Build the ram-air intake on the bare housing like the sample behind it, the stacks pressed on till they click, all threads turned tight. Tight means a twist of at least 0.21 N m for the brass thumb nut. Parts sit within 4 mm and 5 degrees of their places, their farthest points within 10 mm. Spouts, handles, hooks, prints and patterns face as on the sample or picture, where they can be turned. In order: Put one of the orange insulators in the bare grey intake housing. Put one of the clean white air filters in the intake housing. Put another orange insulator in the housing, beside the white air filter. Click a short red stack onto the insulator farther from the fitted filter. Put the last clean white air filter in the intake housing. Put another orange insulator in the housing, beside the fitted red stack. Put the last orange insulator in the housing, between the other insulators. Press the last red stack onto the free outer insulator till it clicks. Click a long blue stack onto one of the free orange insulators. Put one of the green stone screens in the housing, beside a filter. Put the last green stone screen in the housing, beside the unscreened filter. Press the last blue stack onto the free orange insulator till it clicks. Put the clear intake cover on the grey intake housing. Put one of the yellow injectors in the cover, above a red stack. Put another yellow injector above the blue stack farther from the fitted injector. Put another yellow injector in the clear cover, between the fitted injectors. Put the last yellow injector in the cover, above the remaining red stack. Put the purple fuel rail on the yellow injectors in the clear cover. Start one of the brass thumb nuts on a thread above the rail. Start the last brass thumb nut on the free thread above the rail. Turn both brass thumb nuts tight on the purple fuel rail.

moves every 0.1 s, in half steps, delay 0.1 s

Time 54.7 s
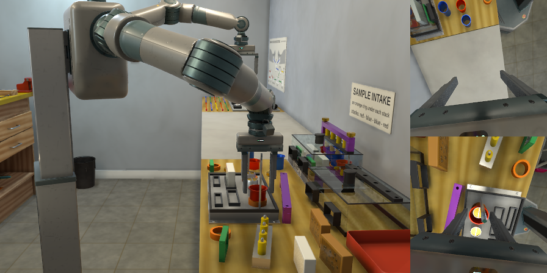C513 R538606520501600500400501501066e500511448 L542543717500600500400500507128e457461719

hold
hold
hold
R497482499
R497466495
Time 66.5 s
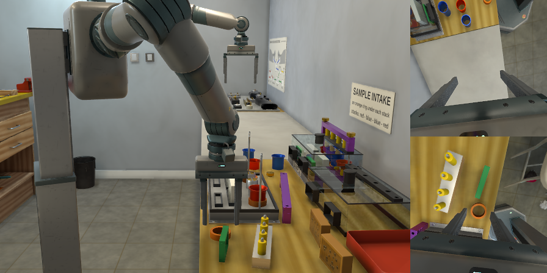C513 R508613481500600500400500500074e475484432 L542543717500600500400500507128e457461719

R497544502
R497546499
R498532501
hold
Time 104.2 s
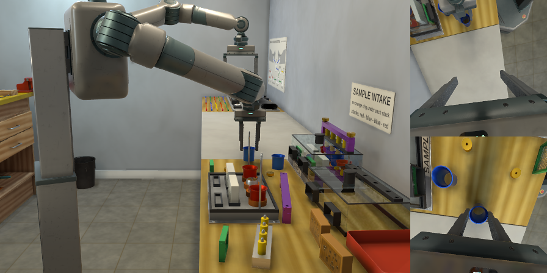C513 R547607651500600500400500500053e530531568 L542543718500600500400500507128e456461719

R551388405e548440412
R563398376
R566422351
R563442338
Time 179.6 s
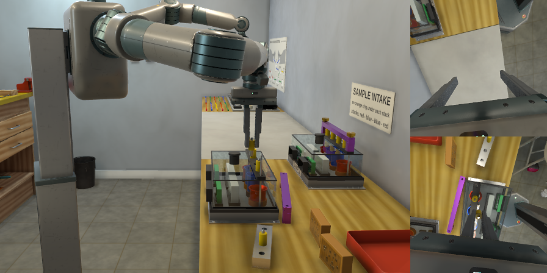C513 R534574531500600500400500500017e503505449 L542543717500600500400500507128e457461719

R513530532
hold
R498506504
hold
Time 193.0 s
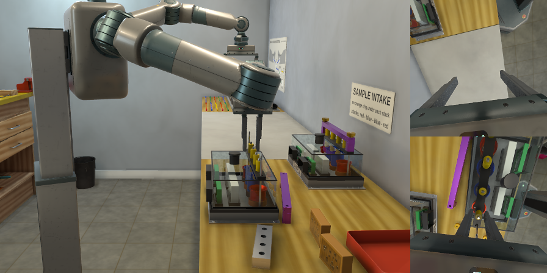C513 R538587570500600500400500500032e528524486 L542543717500600500400500507128e457461719

hold
R497478499500500500513
R499456498
R505416492e513456499
R513392480500504500500e512440490
R541408445500508500500
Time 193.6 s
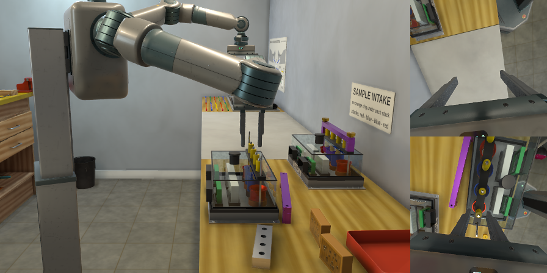C513 R538582570500600500400500500045e529521486 L542543717500600500400500507128e457461719

R566448410500514500500
R585500384500518500500
R592542377500518500500
R586580383500518500500
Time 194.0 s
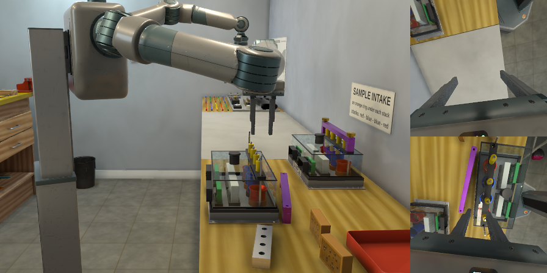C513 R547571559500600500400500506045e526513476 L542543717500600500400500507128e457461719

R576606396499516498500
R556628424
R534638452
R514622477499502498500
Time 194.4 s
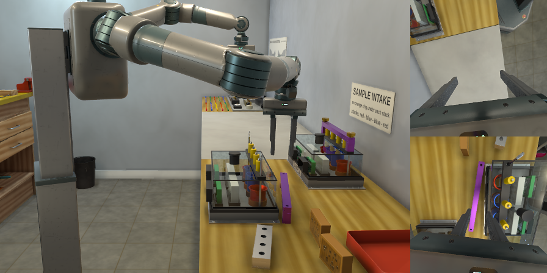C513 R561589541499600501401499516045e518517467 L542543717500600500400500507128e457461719

R505594492
R499556498
hold
R497508499
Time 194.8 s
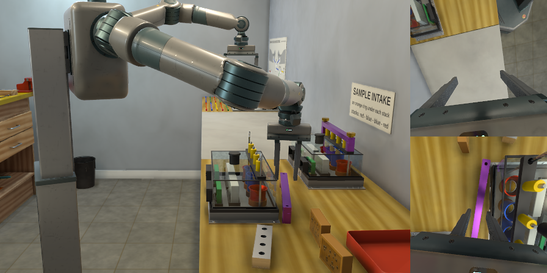C513 R562603539499600500401499516045e517522467 L542543717500600500400500507128e457461719

hold
R498498501
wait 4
R498496504
hold
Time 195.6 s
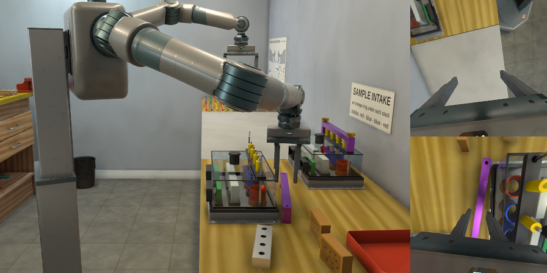C513 R562604539500600500401500516045e517522468 L542543717500600500400500507128e457461719

hold
hold
hold
R497516499e505502508
R497534499
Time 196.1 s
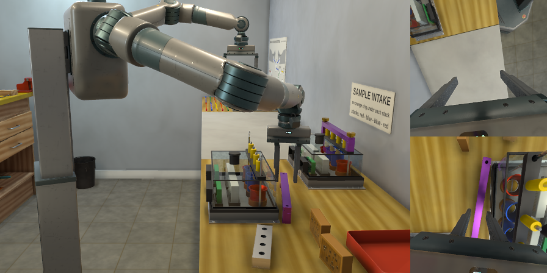C513 R562604539500600500401500516045e517522468 L542543717500600500400500507128e457461719

R497548499
R496550500
R497536499
hold
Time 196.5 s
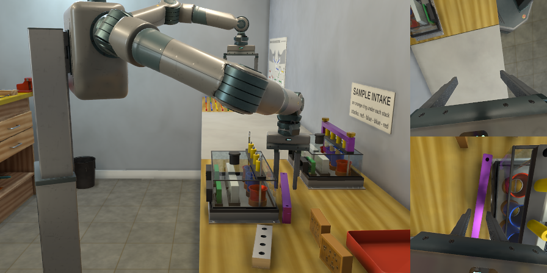C513 R562611539500600500401500516045e517524469 L542543717500600500400500507128e457461719

hold
hold
hold
R498498501499502498460
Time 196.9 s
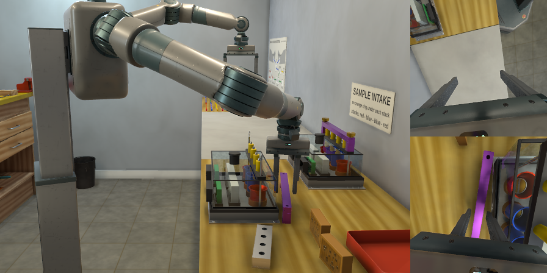C513 R562613539500600500401500516045e517525469 L542543717500600500400500507128e457461719

R498498501499502498460
R497498502500500500460
R497498499500500500500
hold
hold
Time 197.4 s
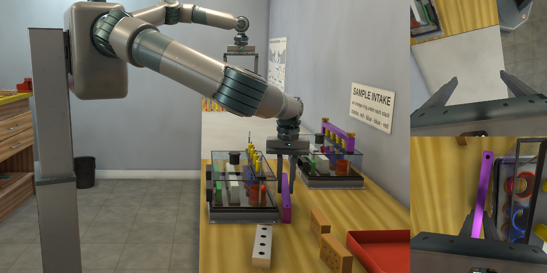C513 R562613539500600500401500517024e517525469 L542543717500600500400500507128e457461719

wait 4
R497482499
R497460499
R498418501
R497382502
R497350502
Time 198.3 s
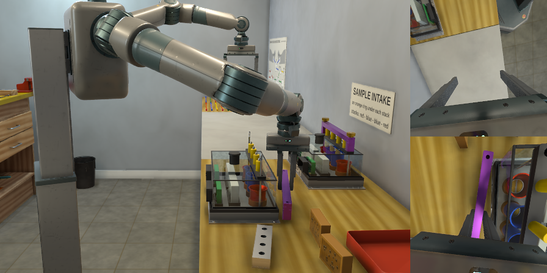C513 R562609539500600500401500517024e517523468 L542543717500600500400500507128e457461719

R491336501
R485330503500498500500
R473330506500494500500e511440495
R448340512500490500500e511444498
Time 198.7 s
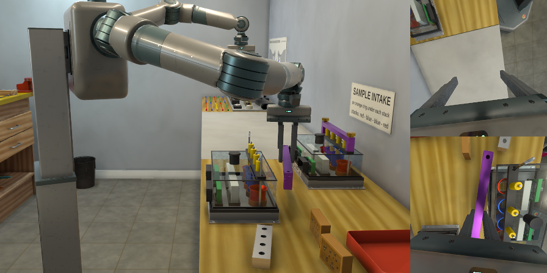C513 R562585539501600500401501517024e518515465 L542543717500600500400500507128e457461719

R422356519500486500500e508448497
R392394524498480501500
R377434527498476501500
R394480523499480503500
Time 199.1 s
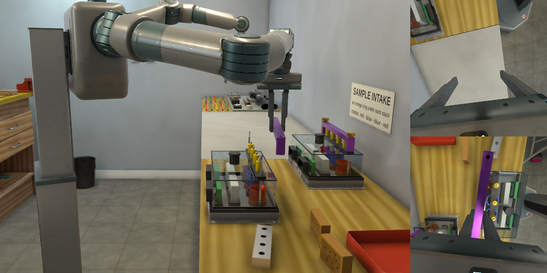C513 R552562542501600500401501510024e518506464 L542543717500600500400500507128e457461719

R425510517501486502500
R459518510
hold
hold
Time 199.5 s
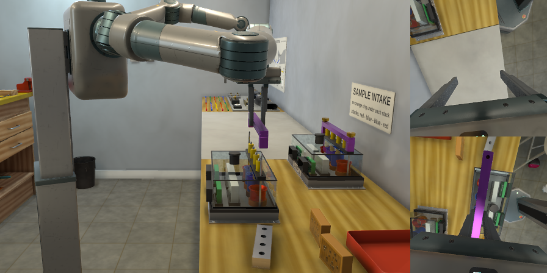C513 R538561545501600500400501501024e518506463 L542543717500600500400500507128e457461719

hold
hold
hold
hold
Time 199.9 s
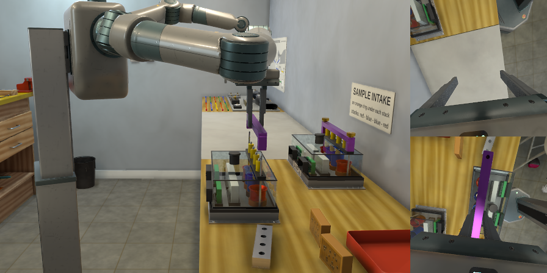C513 R538562545500600500400500501024e517506463 L542543717500600500400500507128e457461719

R497496502
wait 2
R497506502
R496516500503500501500
R496522500
R497522499
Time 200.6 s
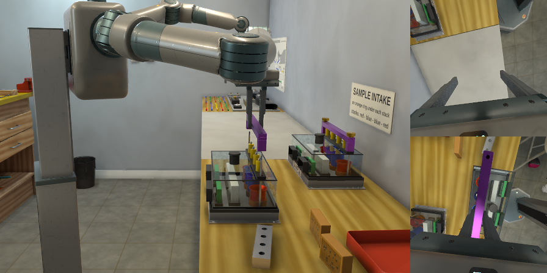C513 R538563545500600500400500501024e517507463 L542543717500600500400500507128e457461719

R498514501
hold
hold
hold
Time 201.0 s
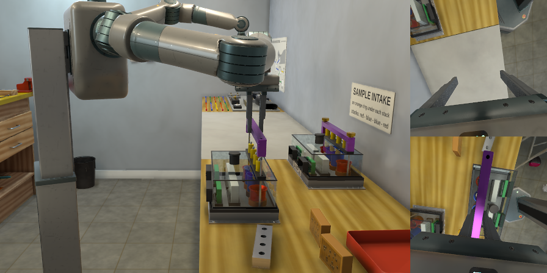C513 R538566545500600501400500501024e517508462 L542543717500600500400500507128e457461719

hold
R497504499
R496510498
R496514498
R497516499
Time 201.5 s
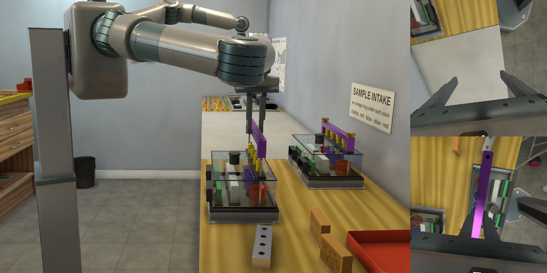C513 R538567545500600501400500501024e516508462 L542543717500600500400500507128e457461719

R497516499
R498514501
R497510499
hold
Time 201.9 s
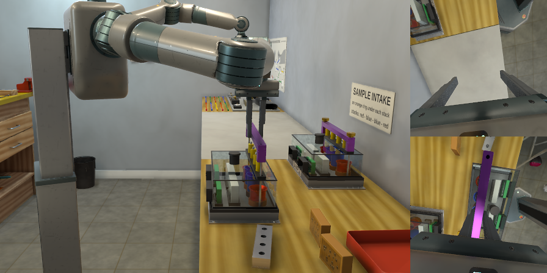C513 R538570545500600501400500501024e516509462 L542543717500600500400500507128e457461719

hold
hold
hold
R497508502
R497522502
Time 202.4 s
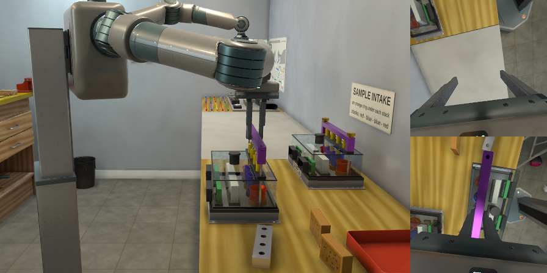C513 R538571545500600501400500501024e516510462 L542543717500600500400500507128e457461719

R497534502
R498540501
R497538499
R497534499
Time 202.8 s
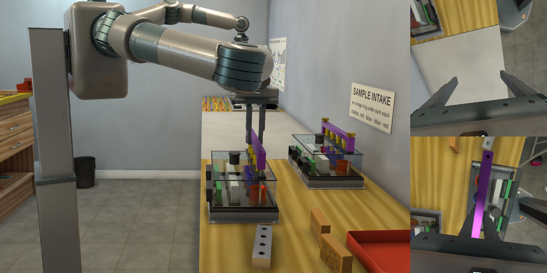C513 R538576545500600501400500501024e515511462 L542543717500600500400500507128e457461719

R496530500
R496526500
R496520500
R496514500
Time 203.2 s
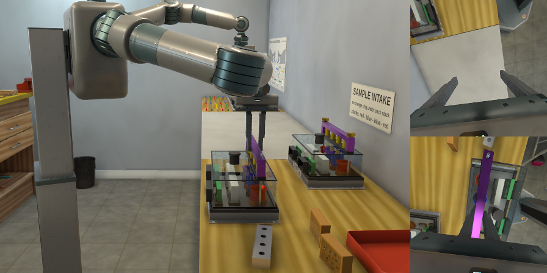C513 R538581545500600501400500501024e515513462 L542543717500600500400500507128e457461719

R496506500
R496498500
hold
R496496500
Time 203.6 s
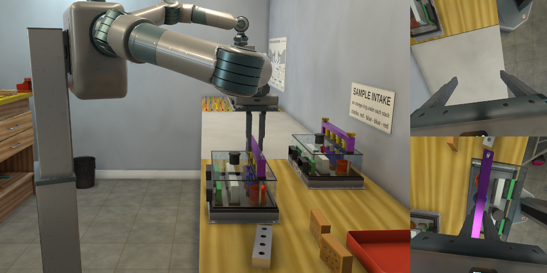C513 R538581545500600501400500501024e515513462 L542543717500600500400500507128e457461719

hold
hold
hold
R496498500500500500516
hold
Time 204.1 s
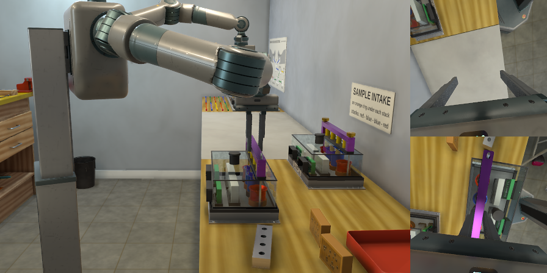C513 R538581545500600501400500501024e515513462 L542543717500600500400500507128e457461719

hold
R497498499
hold
hold
hold
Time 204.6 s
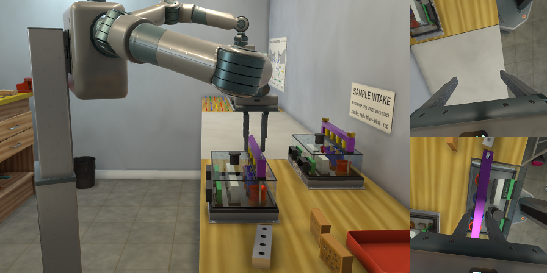C513 R537581545500600501400500500040e515513462 L542543717500600500400500507128e457461719

R497478499500500500510
R493456504
R476432525
R454422554e541486545
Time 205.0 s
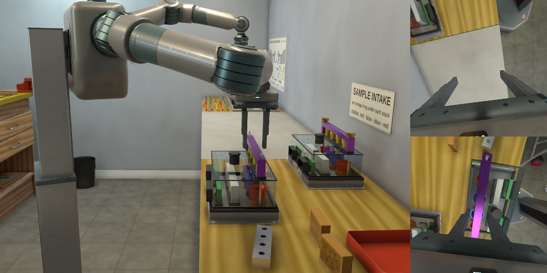C513 R537577545500600501400500501050e515513462 L542543717500600500400500507128e457461719

R430442590e562504581
R416476621e577526619
R417512644
R424532656
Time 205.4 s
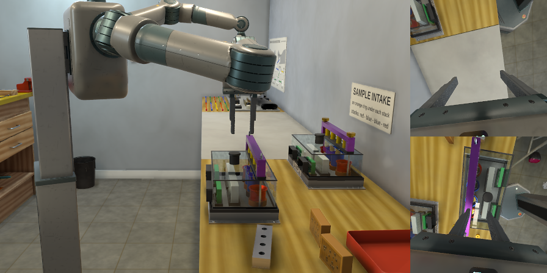C513 R527569559500600501400500500050e523512472 L542543717500600500400500507128e457461719

R439546660
R454554665500500500500
R472566663
R487578661500500500500
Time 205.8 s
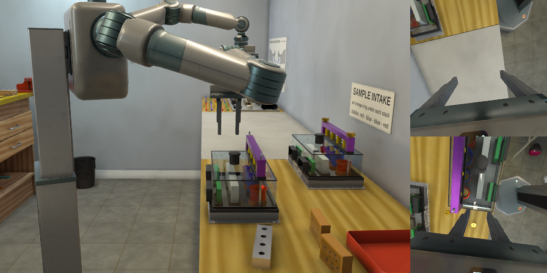C513 R519577585500600501400500501050e534522499 L542543717500600500400500507128e457461719

R502594651
R514610636500500500500
R519628611
R520638582
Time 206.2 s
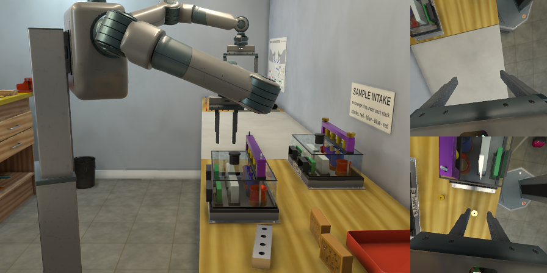C513 R519592609499600499400499501050e536533524 L542543718500600500400500507128e456461719

R515622550
R509596525
R505558508
hold
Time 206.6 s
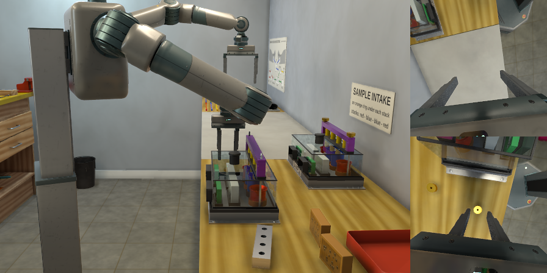C513 R521610618499600499400499501050e531542534 L542543718500600500400500507128e456461719

hold
hold
hold
hold
hold
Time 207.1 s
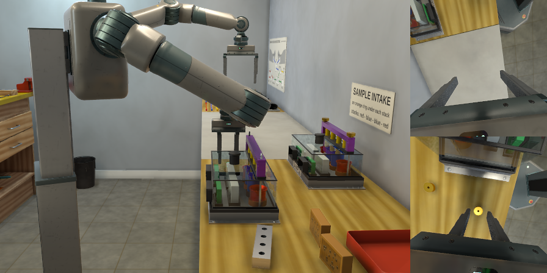C513 R521613618500600500400500500050e530544533 L542543717500600500400500507128e456461719

hold
hold
R500498496
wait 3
R499514498
R499528498
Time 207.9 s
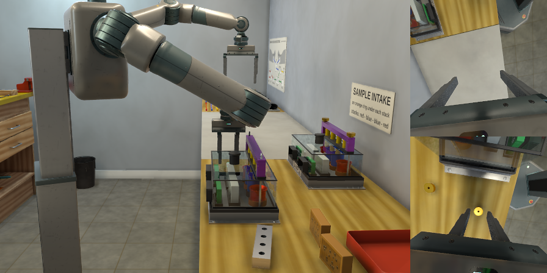C513 R522613618500600500400500500050e530544533 L542543717500600500400500507128e456461719

R499542498
R499544498
R499532498
hold
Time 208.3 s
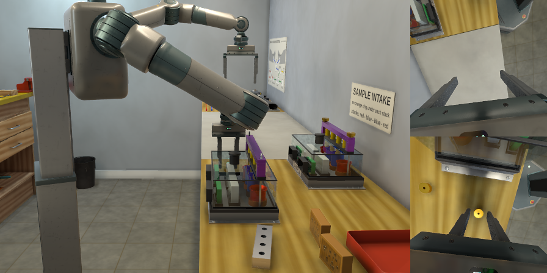C513 R522619618500600500400500501050e529547533 L542543717500600500400500507128e456461719

hold
hold
R499500498
hold
R499500498499498498460
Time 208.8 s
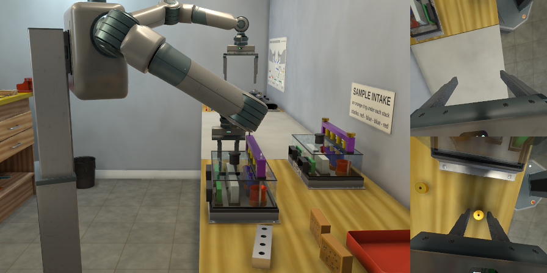C513 R522621618500600500400500500050e528548533 L542543717500600500400500507128e456461719

R499498498499498498460
R499498498499500498462
Re504492502
hold
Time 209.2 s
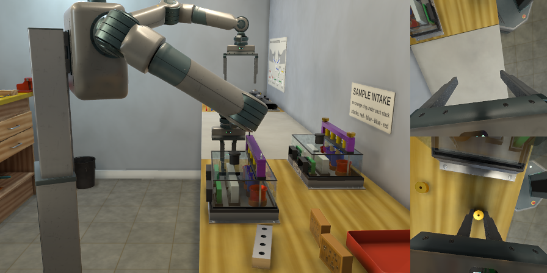C513 R522621618500600499400500500028e528548533 L542543718500600500400500507128e456461719

hold
hold
hold
R499478498
